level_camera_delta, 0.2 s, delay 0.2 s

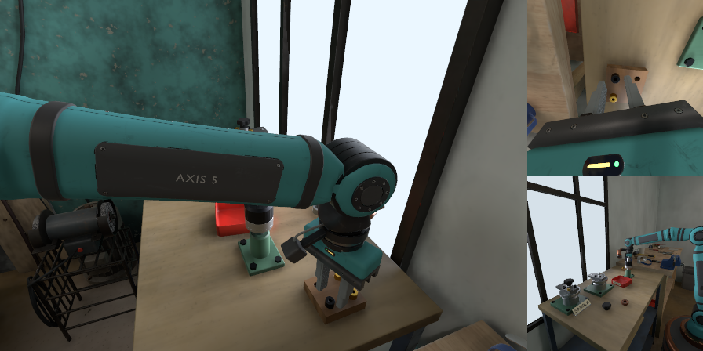R 111 397 301, 0 100 0, -63 0 77, 32. Camera 437, -1 49 87, 100 1 0

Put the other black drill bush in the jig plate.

R500523500
